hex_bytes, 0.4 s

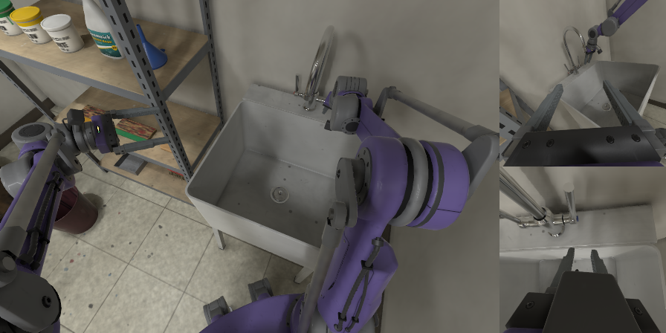R 291 614 608, 14 86 50, 86 15 -49, 32. L -225 439 396, 89 20 41, 37 19 -91, 80. Camera 1000, 0 85 53, 100 0 0

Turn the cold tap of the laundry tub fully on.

AC67436EB85C7F16C6A54800800800800800800000
